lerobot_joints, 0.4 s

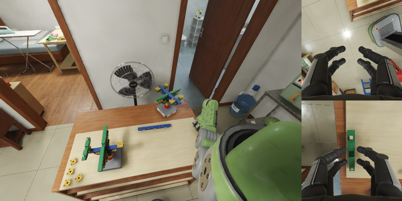R joints 50 29 17 39 148 103 19, 420 -602 867, 0 0 -100, 20 98 0, 26, tips 18 -21 147, 18 21 147, -18 21 147, -18 -21 147. L joints 51 -23 79 58 64 -153 70, 328 498 1046, 0 0 -100, -55 -84 0, 31, tips 18 24 146, 18 -23 146, -18 -24 147, -18 24 146. Torso joints 833. Base. Head -25 45. Camera 107 -35 1683, 64 -30 -70, -42 -91 0
{"right_j1.pos": 50.1, "right_j2.pos": 29.0, "right_j3.pos": 16.8, "right_j4.pos": 39.5, "right_j5.pos": 147.9, "right_j6.pos": 103.1, "right_j7.pos": 19.3, "right_grip.pos": 20, "right_thumb_x.pos": 18.5, "right_thumb_y.pos": -20.9, "right_thumb_z.pos": 146.7, "right_index_x.pos": 18.4, "right_index_y.pos": 21.0, "right_index_z.pos": 146.6, "right_middle_x.pos": -18.4, "right_middle_y.pos": 20.8, "right_middle_z.pos": 146.7, "right_ring_x.pos": -18.4, "right_ring_y.pos": -20.9, "right_ring_z.pos": 146.7, "left_j1.pos": 50.7, "left_j2.pos": -22.6, "left_j3.pos": 79.4, "left_j4.pos": 58.0, "left_j5.pos": 64.4, "left_j6.pos": -153.0, "left_j7.pos": 70.5, "left_grip.pos": 25, "left_thumb_x.pos": 18.1, "left_thumb_y.pos": 23.8, "left_thumb_z.pos": 146.5, "left_index_x.pos": 18.4, "left_index_y.pos": -23.4, "left_index_z.pos": 146.4, "left_middle_x.pos": -18.4, "left_middle_y.pos": -24.1, "left_middle_z.pos": 146.6, "left_ring_x.pos": -18.4, "left_ring_y.pos": 23.6, "left_ring_z.pos": 146.5, "t1.pos": 832.9, "forward.pos": 0.0, "left.pos": 0.0, "turn_left.pos": 0.0, "pan.pos": -25.1, "tilt.pos": 44.6}

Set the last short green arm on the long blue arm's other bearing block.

{"right_j1.pos": 50.1, "right_j2.pos": 30.4, "right_j3.pos": 14.3, "right_j4.pos": 38.1, "right_j5.pos": 149.5, "right_j6.pos": 99.6, "right_j7.pos": 20.8, "right_grip.pos": 20, "right_thumb_x.pos": 18.5, "right_thumb_y.pos": -20.5, "right_thumb_z.pos": 147.2, "right_index_x.pos": 18.4, "right_index_y.pos": 21.3, "right_index_z.pos": 146.7, "right_middle_x.pos": -18.4, "right_middle_y.pos": 20.8, "right_middle_z.pos": 146.9, "right_ring_x.pos": -18.4, "right_ring_y.pos": -21.4, "right_ring_z.pos": 146.7, "left_j1.pos": 50.7, "left_j2.pos": -22.6, "left_j3.pos": 79.4, "left_j4.pos": 58.0, "left_j5.pos": 64.4, "left_j6.pos": -153.0, "left_j7.pos": 70.4, "left_grip.pos": 25, "left_thumb_x.pos": 18.1, "left_thumb_y.pos": 23.8, "left_thumb_z.pos": 146.5, "left_index_x.pos": 18.4, "left_index_y.pos": -23.5, "left_index_z.pos": 146.3, "left_middle_x.pos": -18.4, "left_middle_y.pos": -24.2, "left_middle_z.pos": 146.5, "left_ring_x.pos": -18.4, "left_ring_y.pos": 23.3, "left_ring_z.pos": 146.4, "t1.pos": 832.9, "forward.pos": 0.0, "left.pos": 0.1, "turn_left.pos": 0.0, "pan.pos": -25.0, "tilt.pos": 44.6}
